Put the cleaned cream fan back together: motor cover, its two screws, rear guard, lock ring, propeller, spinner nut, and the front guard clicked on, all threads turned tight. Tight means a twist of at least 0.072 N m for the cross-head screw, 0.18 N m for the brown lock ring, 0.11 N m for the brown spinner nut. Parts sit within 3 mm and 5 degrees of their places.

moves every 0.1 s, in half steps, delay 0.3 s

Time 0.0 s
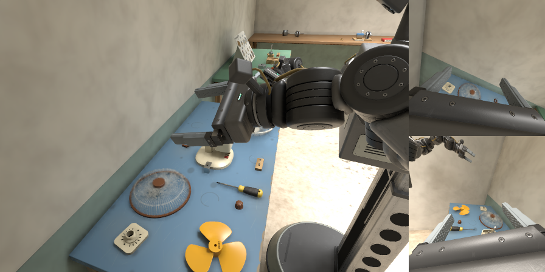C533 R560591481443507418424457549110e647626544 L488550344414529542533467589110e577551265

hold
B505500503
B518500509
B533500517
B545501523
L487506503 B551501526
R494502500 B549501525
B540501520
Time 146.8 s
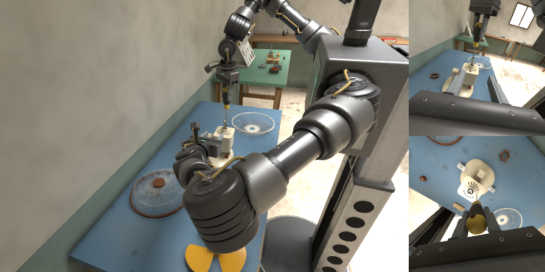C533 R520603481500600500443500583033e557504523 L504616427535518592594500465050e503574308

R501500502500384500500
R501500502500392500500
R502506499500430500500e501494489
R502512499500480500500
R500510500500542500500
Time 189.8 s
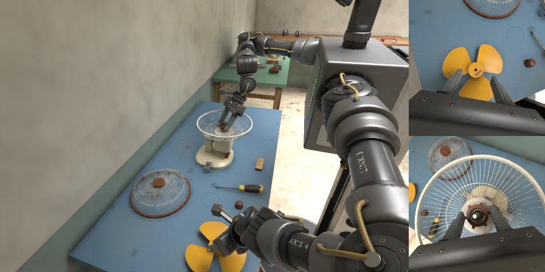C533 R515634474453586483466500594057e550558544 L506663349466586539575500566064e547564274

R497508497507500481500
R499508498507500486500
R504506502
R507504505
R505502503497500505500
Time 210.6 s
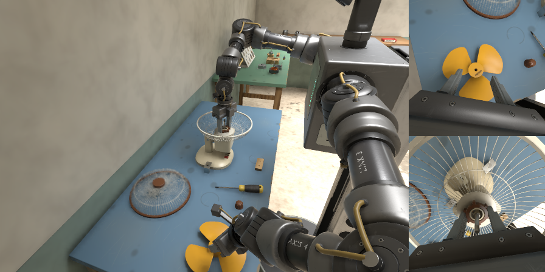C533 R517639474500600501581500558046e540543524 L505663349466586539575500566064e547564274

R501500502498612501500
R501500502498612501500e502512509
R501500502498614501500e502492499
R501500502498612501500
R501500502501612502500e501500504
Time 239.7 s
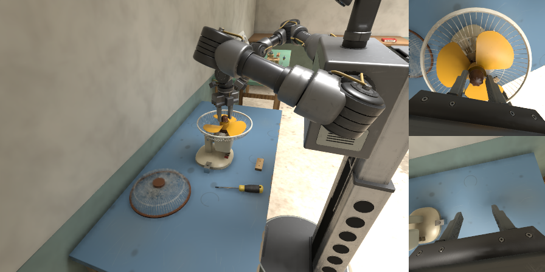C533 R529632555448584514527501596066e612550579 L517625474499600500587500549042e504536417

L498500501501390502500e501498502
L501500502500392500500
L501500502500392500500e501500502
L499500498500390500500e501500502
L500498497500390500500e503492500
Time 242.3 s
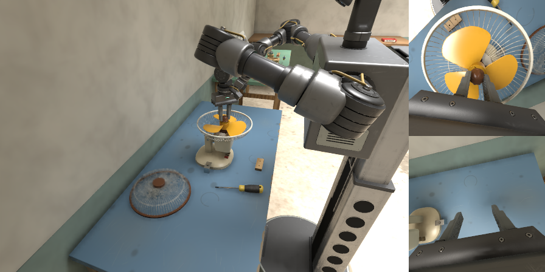C533 R529632555448584514527501596066e612550579 L517625474500600500406500467027e505535418

L500500500500608500500
L500500500500608500500e517474504
L500500500500608500500
L498500501500608500500
L498500501500608500500
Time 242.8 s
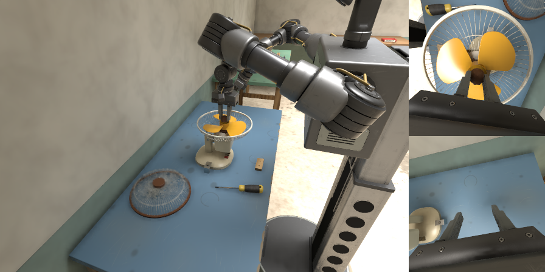C533 R529632555448584514527501596066e612550579 L517625474500600500416500555027e508528419

L498500501500608500500e510488505
L498500501500608500500e504494502
L498500501500608500500e501500502
L498500501500608500500e501500502
L498500501500608500500e501500502
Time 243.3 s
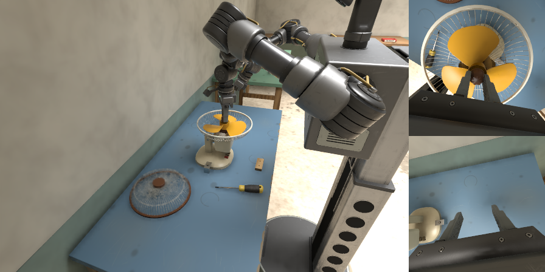C533 R529632554447584514527501596066e612550579 L517625474500600500498500600027e512523420

L497500503500608500500e498504501
L498500504500608500500
L498500504500608500500e501502504
L500500503500610500500e500502503
L500500503500608500500e498506501
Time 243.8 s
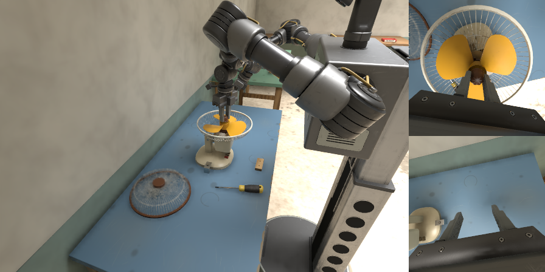C533 R529632554448584514527501596066e612550579 L517625474500600500581500558027e512523420

L500500503500608500500e500504503
L500500503500608500500e500504503
L500500503500608500500e503500503
L501500504500608500500e504500505
L501500504500606500500e500504503
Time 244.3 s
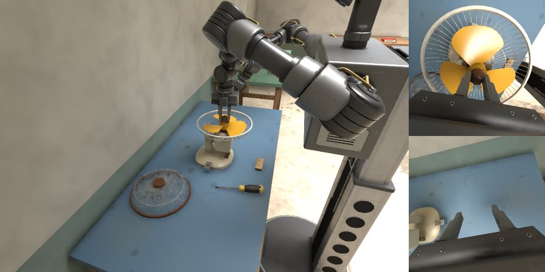C533 R529632554448584514527500596066e612550579 L517626474500600500594500466027e512523420

L503500503500608500500
L501500502500610500500e511490506
L501500502500610500500
L501500502500584500500
L501500502500544500500
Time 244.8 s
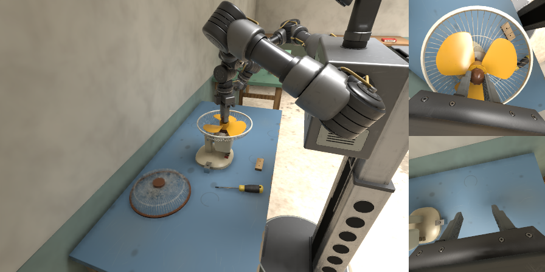C533 R529632554448584514527500596066e612550579 L517626474500600500526500403027e513522420

hold
hold
hold
L501500502500500500515
hold
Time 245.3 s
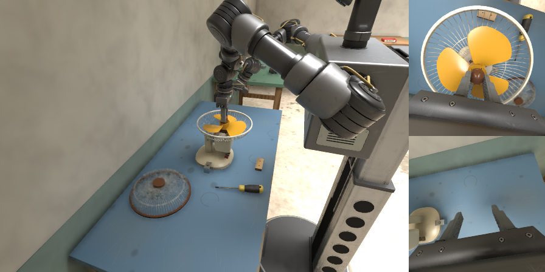C533 R529632555448584514527501596066e612550579 L517626474500600500468500405027e515520421

hold
hold
L499500498500476500500
L500500497500434500500
L500500500500402500500
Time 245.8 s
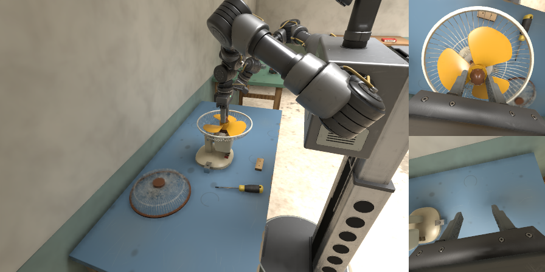C533 R529632555448584514527501596066e612550579 L517626474500600500467500405042e515520421

L500500500500390500500
L500500500500390500500
L499500498500392500500
L500500497500390500500
L500500500498390501500
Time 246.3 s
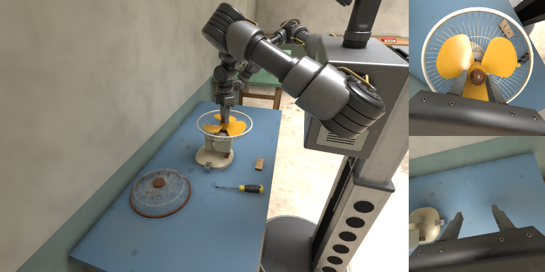C533 R529632555448584514527501596066e612550579 L517626474500600500535500406042e512524420

L500500500498390501500
L500500500500392500500
L500500500501392502500
L502500499500390500500e492522499
L502500499500390500500
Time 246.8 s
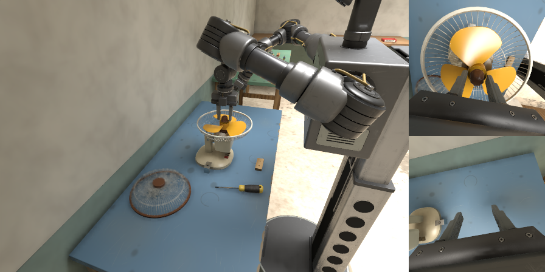C533 R529632555448584514527501596066e612550579 L517626474500600500597500477042e507531419

L500500500500390500500e500502500
L500500500500392500500
L500500500500390500500e501498502
L500500500500390500500e500500500
L499500498500390500500e503492500
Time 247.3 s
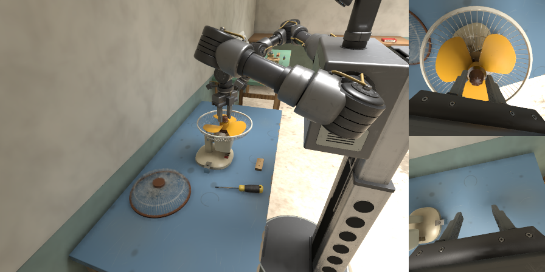C533 R529632555448584514527501596066e612550579 L517626474500600500573500569042e505536418

L502500499500390500500
L500498500500392500500e500504503
L500500500500390500500e501500502
L500500500500392500500e503496503
L502500499500390500500e501498502
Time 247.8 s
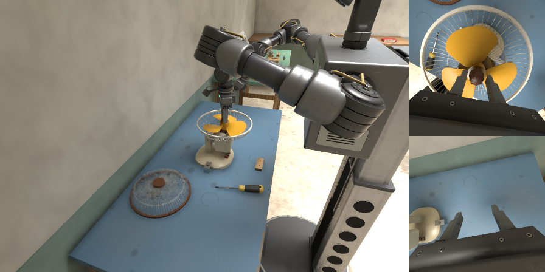C533 R529632555448584514527501596066e612550579 L517626474500600500483500599042e505535418

L500498500500392500500e501498502
L500500500500390500500e503500503
L500500500500390500500
L502500499500390500500e500500500
L500500497500390500500
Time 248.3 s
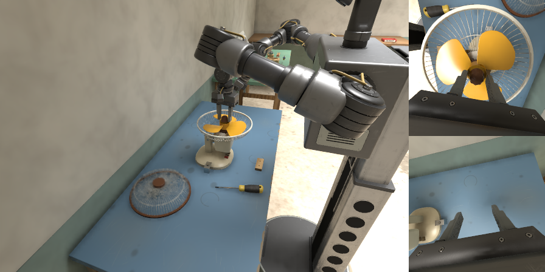C533 R529632555448584514527501596066e612550579 L517626474500600500409500542042e505535418

L499500498500414500500e498506501
L500500500500454500500
hold
hold
L502500499500502500476
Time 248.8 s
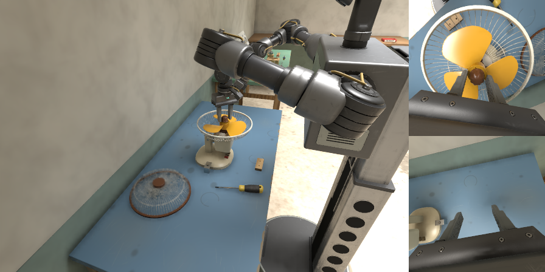C533 R529632555448584514527501596066e612550579 L517626474500600500410500457042e504537418

hold
hold
hold
hold
hold
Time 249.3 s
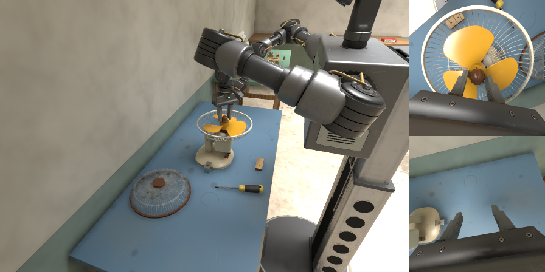C533 R529632555448584514527501596066e612550579 L517626474500600500410499456032e504537418

L500500500500524500500
L500500500500566500500
L500500500500598500500
L500500500500610500500e513472502
L500500500500612500500
L500500500500612500500
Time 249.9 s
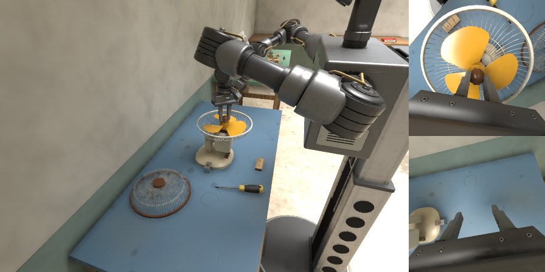C533 R529632555448584514527501596066e612550579 L517626474500600500403500475027e505536418

L500500500500612500500e515472505
L500500500500612500500
L498500501500612500500
L498500501500610500500
L498500501500612500500
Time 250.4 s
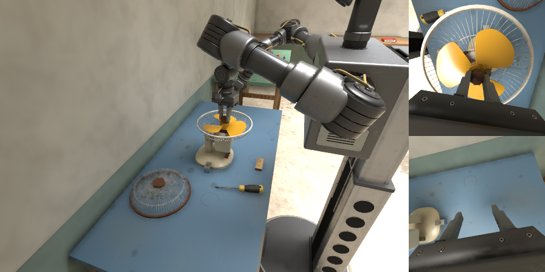C533 R529632554448584514527501596066e612550579 L517626474500600500426500568027e508529419

L498500501498612501500
L498500501498610501500e512488505
L498500501498610501500e503500503
L498500501498612501500e500504503
L498500501500610500500e503500503
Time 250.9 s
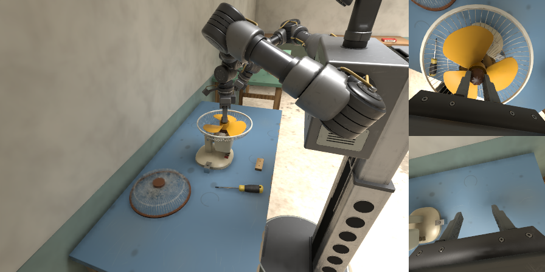C533 R529632554448584514527500596066e612550579 L517626474500600500517500599027e512523420

L500500503500612500500e501502502
L500500503498612501500e503500503
L500500503500612500500e498504501
L500500503500612500500
L500500503500612500500e501500502
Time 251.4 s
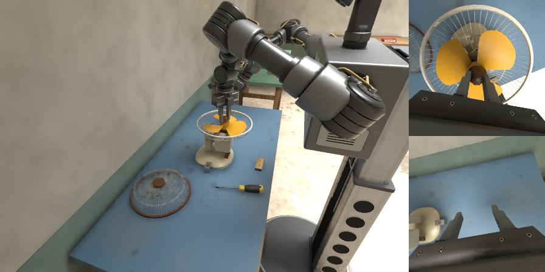C533 R529632554448584514527500596066e612550579 L517626474500600500592500540027e512523420

L500500503500614500500e498502501
L500500503500612500500e498502501
L500500503500612500500e498504501
L500500503500612500500
L501500502500612500500e499502498
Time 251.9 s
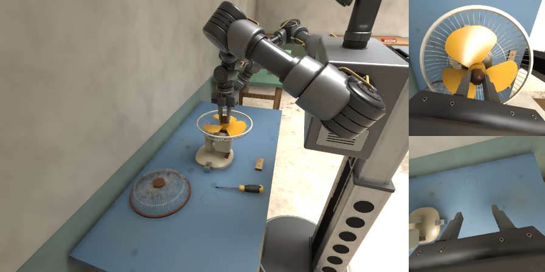C533 R529632554448584514527501596066e612550579 L517626474500600500583500444027e512523420

L501500502500610500500
L501500502500612500500
L501500502500588500500
L501500502500544500500
hold
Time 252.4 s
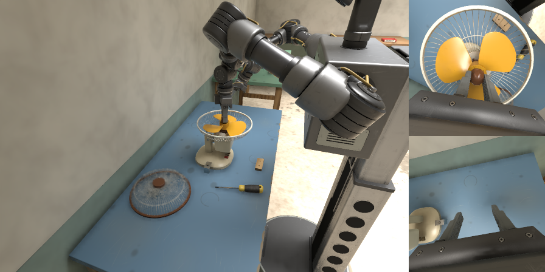C533 R529632555448584514527501596066e612550579 L517626474500600500498500400027e513523420

hold
L501500502500500500515
hold
hold
hold
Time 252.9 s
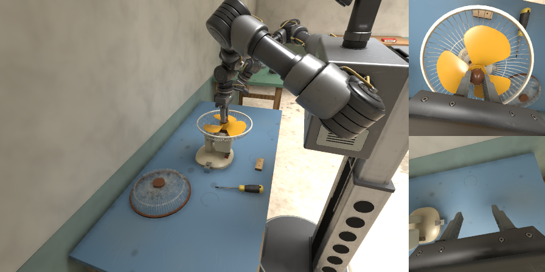C533 R529632554448584514527501596066e612550579 L517626474500600500459500409027e515520421

L499500498500492500500
L499500498500456500500
L499498498500416500500
L500500500500394500500
L500500500500390500500
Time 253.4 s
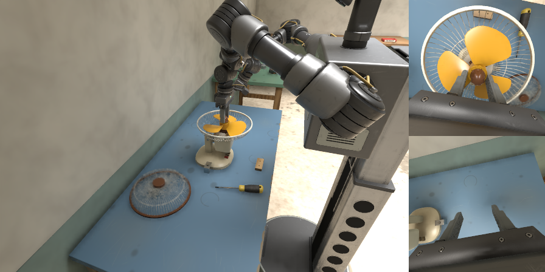C533 R529632555448584514527501596066e612550579 L517626474500600500460500408042e515520421

L502500499500392500500
L502500499501390502500
L500500500501392502500
L500500500500392500500
L500500500500390500500
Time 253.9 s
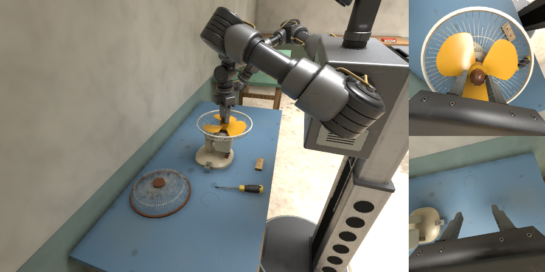C533 R529632555448584514527501596066e612550579 L517626474500600500545500411042e510526419

L500500500500388500500
L502500499500390500500
L500500500500390500500e493516498
L500500500500390500500e500500500
L500498500500390500500
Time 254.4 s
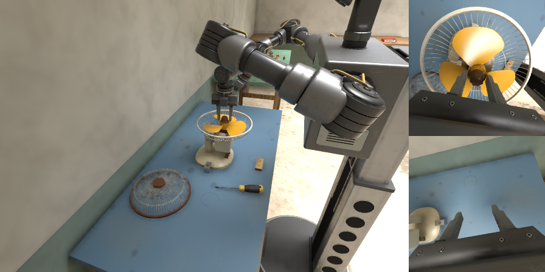C533 R529632555448584514527501596066e612550579 L517626474500600500599500487042e506534418

L502498499500390500500e500500500
L500500500500390500500
L499500498500390500500e503492500
L499500498500390500500
L502500499498390501500e501498502
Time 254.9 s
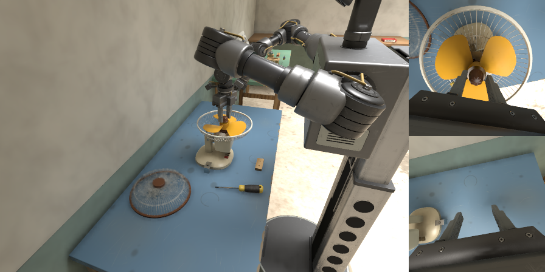C533 R529632555448584514527501596066e612550579 L517626474500600500566500575042e505536418

L503500500500390500500e500500500
L500500500500392500500e503494500
L499500498500390500500e500500500
L500500500500390500500e501498502
L500500500500390500500e501500502
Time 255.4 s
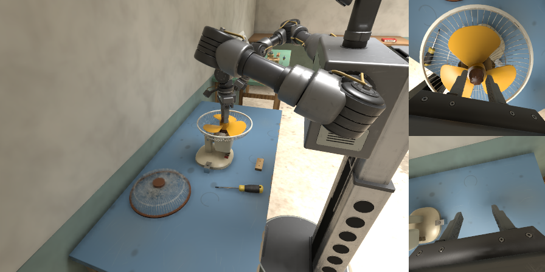C533 R529632555448584514527501596066e612550579 L517626474500600500474500596042e505536418

L500500500500390500500e499502498
L500498500500390500500e500500500
L500500500500392500500e500500500
L502500499500398500500e503498503
L502500499500434500500
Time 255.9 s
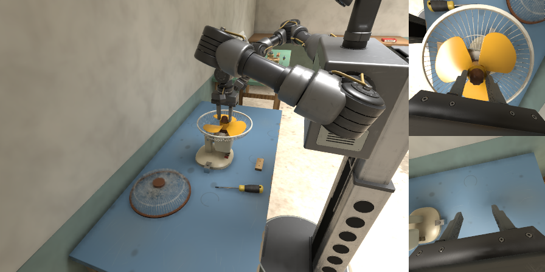C533 R529632555448584514527501596066e612550579 L517626474500600500405500531042e505536418

L500498500500474500500
hold
L500500500500500500476
hold
hold
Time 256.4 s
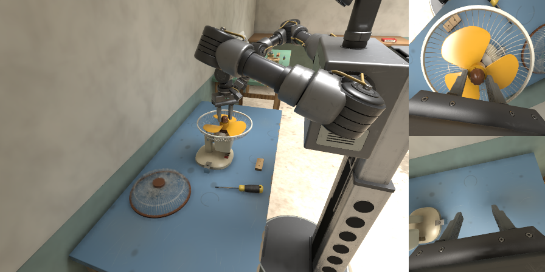C533 R529632555448584514527501596066e612550579 L517626474500600500406500465042e505536418

hold
hold
hold
L502500499500508500500
L502500499500544500500e506486500
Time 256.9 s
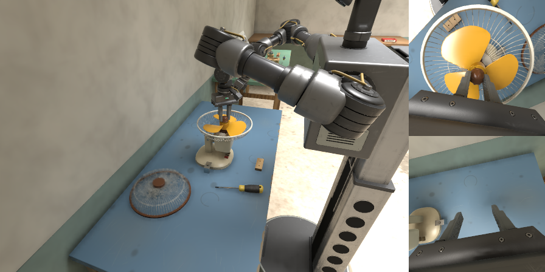C533 R529632555448584514527501596066e612550579 L517626474500600500407500464027e505536418

L502500499500584500500
L500500500500604500500
L500500500500608500500e514472504
L499500498500608500500
L499500498500610500500
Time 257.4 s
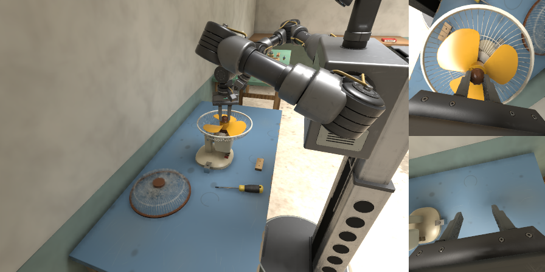C533 R529632555448584514527501596066e612550579 L517626474500600500401500513027e506532418

L499500498500608500500
L497500500500610500500e519472507
L497500500500608500500
L497500500500610500500e512486505
L497500500500610500500
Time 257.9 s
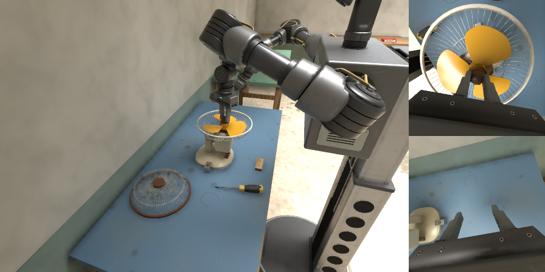C533 R529632555448584514527501596066e612550579 L517626474500600500447500585027e509527419

L497500503500610500500e501498502
L497500503500610500500e500502503
L497500503500610500500e498504501
L497500503500608500500e498504501
L498500504500608500500e501500502
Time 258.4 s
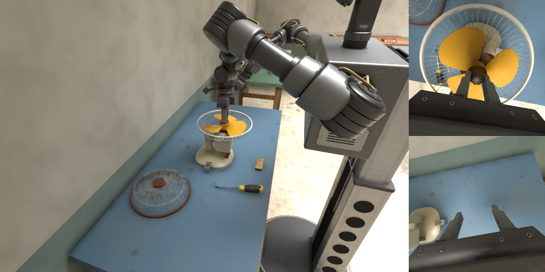C533 R529632554447584514527501596066e612550579 L517626474500600500541500591027e512523420

L498500504500610500500e503500503
L498500504500612500500e503500503
L498500504500610500500e498504501
L498500504500610500500e501502502
L501500504500610500500e498504501
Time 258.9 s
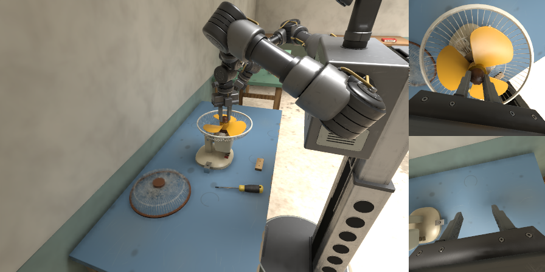C533 R529632554448584514527500596066e612550579 L517626473500600500599500517027e512523420

L501500504500608500500
L501500504500610500500e503500503
L501500504500610500500e498506501
L503500503500610500500e500502500
L503500503500610500500
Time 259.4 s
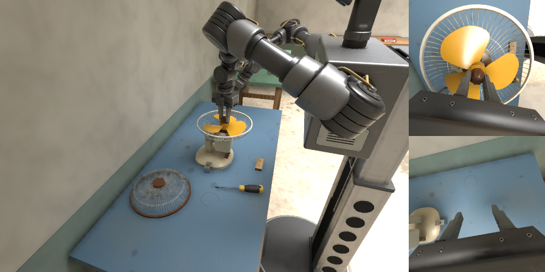C533 R529632554448584514527500596066e612550579 L517626474500600500569500428027e512523420

L503500503500610500500
L503500503500602500500
L503500500500566500500
L503500500500528500500
hold
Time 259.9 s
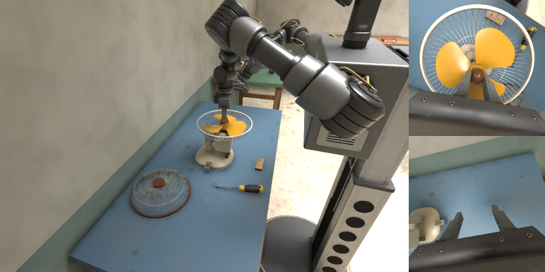C533 R529632555448584514527501596066e612550579 L517626474500600500479500402027e514521421

hold
L503500500500498500515
hold
hold
hold
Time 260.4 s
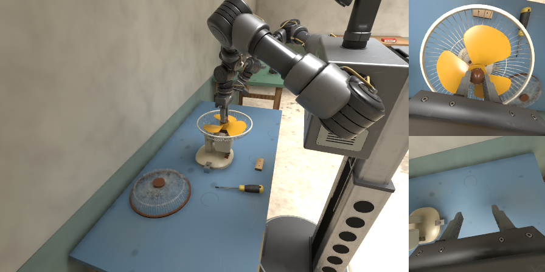C533 R529632555448584514527501596066e612550579 L517626474500600500459500409027e516519422

L500500500500492500500
L499500498500456500500
L499500498500416500500
L500500500500396500500
L500500500500392500500
